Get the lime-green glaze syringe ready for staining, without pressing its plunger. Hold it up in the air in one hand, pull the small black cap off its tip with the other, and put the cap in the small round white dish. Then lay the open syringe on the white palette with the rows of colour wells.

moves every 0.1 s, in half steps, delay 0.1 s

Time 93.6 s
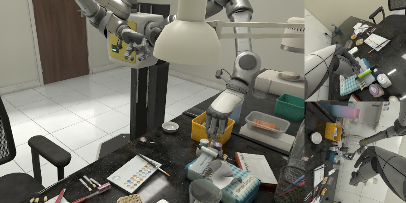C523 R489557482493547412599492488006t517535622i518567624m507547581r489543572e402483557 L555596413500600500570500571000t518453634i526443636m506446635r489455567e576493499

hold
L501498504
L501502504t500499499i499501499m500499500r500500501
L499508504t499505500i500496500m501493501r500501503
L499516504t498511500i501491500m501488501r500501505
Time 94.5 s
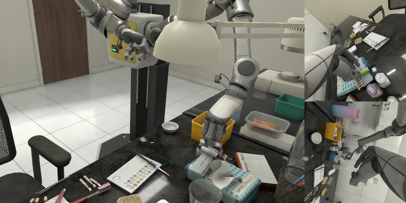C523 R489557482493547412599492488006t517535622i518567624m507547581r489543572e402483557 L554603414500600500570500571015t516465635i526434636m506434636r489457572e578498497

L499526504
L499524504
L499522504
L499518504
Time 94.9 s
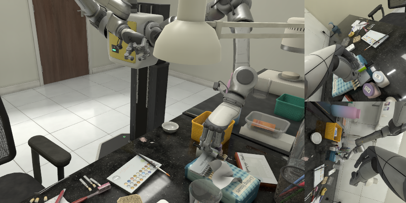C523 R489557482493547412599492488006t517535622i518567624m507547581r489543572e402483557 L554609414499600500570500571016t516465634i526433636m507433636r489457572e580502496

L501514504
L501510504
L501508504
hold
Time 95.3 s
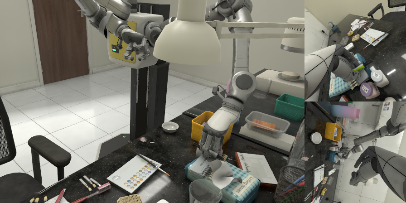C523 R489557482493547412599492488006t517535622i518567624m507547581r489543572e402483557 L554611414499600500570500571016t516465634i526433636m507433636r489457572e580504495

L501504503t500501500
hold
hold
Lt500501500
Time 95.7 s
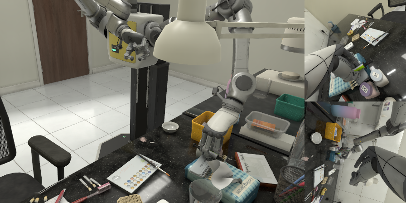C523 R489557482493547412599492488006t517535622i518567624m507547581r489543572e402483556 L554612414499600500570500571016t516465634i526434636m507433636r489457572e581504495

Lt500497500i500504500m500504500
Lt501496500i500506500m500505500
Lm500506500
Lt500498499i500502499m500501499
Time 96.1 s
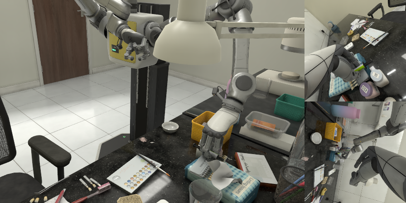C523 R489557482493547412599492488006t517535622i518567624m507547581r489543572e402483557 L554612414499600500570500571013t516465635i526436636m507436636r489457572e581504495

Lt501490497i499504498m499504498r500500498
Lt502483494i498507497m499507496r500500497
Lt502479493i498510497m499509496r500500497
Lt502480493r500500497
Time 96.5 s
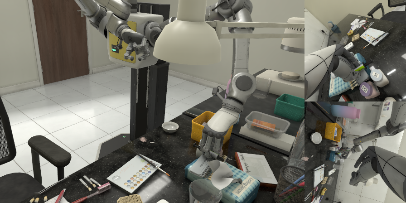C523 R489557482493547412599492488006t517535622i518567624m507547581r489543572e402483557 L554612414499600500570500571011t516464634i526437636m507437635r489457569e581504495

Lt502481494m500509496r500500497
Lt502481493i498510496r500500497
Lt502480493r500500497
Lt502480493r500499497
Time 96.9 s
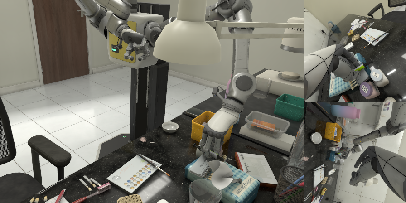C523 R489557482493547412599492488006t517535622i518567624m507547581r489543572e402483557 L554612414499600500570500571010t516463634i526437636m507437635r489457566e581504495

Lt501481494r500499497
L499496504t502475490i498513495m499512494r500499497
L499488504500502500500t502473489m499513494
L501480504t503472489i497514495r500499498
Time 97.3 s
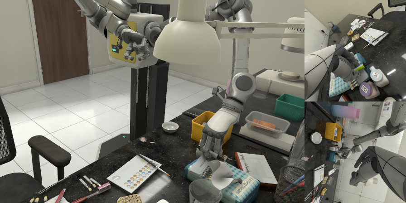C523 R489557482493547412599492488006t517535622i518567624m507547581r489543572e402483557 L554612414499600500570500571010t516463634i526437635m507437635r489456563e581504495

L501472504t503473489
L499470504499500497500t503473489r500498499
L499474504t502473489
L501482504t502473489i498515494
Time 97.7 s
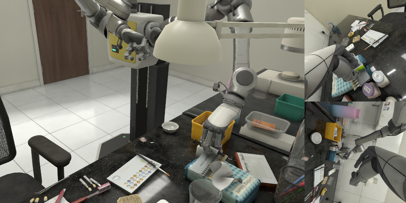C523 R489556482493547412599492488006t517535622i518567624m507547581r489543572e402483557 L554607414501600500571500570010t516463634i525437636m508437635r489454561e579500497

Lt502473489
Lt502473489
Lt502473489
L499496504t502473489
